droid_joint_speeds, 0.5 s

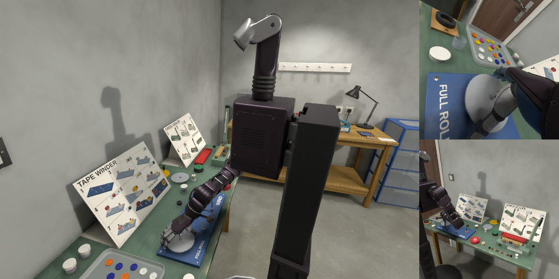R joints 20 13 -83 104 2 -61 34, 263 147 31, 1 2 -100, 57 82 2, 81, tips 12 -28 93, 18 106 93, 3 106 94, -10 106 91, -25 102 74. Torso joints 792. Base. Camera -87 598 686, 43 -82 -38, -89 -46 1

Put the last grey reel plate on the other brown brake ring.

[0.06, 0.17, 0.11, 0.42, 0.05, -0.32, 0.11, 0.00, 0.000, 0.002, 0.000, 0.000, 0.000, 0.000, 0.000, 0.000, 0.000, 0.000, 0.000, 0.000, 0.000, 0.000, 0.000, 0.000, 0.000, 0.000, 0.000]
